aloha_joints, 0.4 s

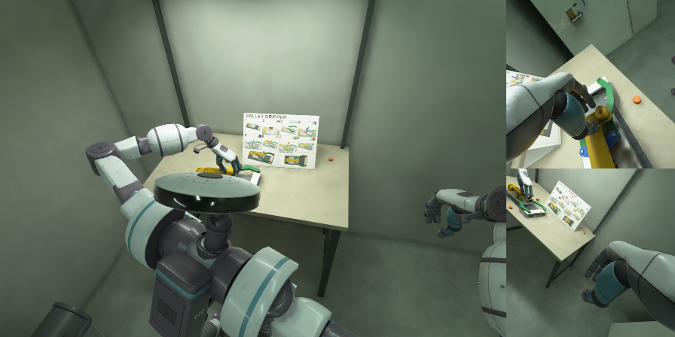R joints 121 93 -60 111 112 -84 -13, 529 -500 384, 0 1 -100, 81 59 0, 28, tips 22 33 153, 34 82 155, 9 82 154. L joints 130 83 -107 111 117 -58 -51, 596 393 102, 0 0 -100, -35 94 0, 30, tips 21 -35 152, 33 -85 154, 9 -85 154. Torso joints 420. Base. Camera -159 -375 1075, 58 46 -67, 58 -81 -6
[2.270, 1.446, -1.868, 1.935, 2.043, -1.012, -0.890, 0.25, 0.021, -0.035, 0.152, 0.033, -0.085, 0.154, 0.009, -0.085, 0.154, 2.108, 1.623, -1.046, 1.936, 1.949, -1.463, -0.221, 0.24, 0.022, 0.033, 0.153, 0.034, 0.082, 0.155, 0.009, 0.082, 0.154, 0.420, 0.000, 0.000, 0.000]

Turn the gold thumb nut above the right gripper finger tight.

[2.260, 1.496, -1.849, 1.962, 2.039, -1.034, -0.902, 0.28, 0.021, -0.030, 0.153, 0.034, -0.084, 0.155, 0.009, -0.085, 0.154, 2.109, 1.625, -1.045, 1.939, 1.950, -1.463, -0.221, 0.24, 0.022, 0.033, 0.153, 0.034, 0.082, 0.155, 0.009, 0.082, 0.154, 0.420, 0.000, 0.000, 0.000]
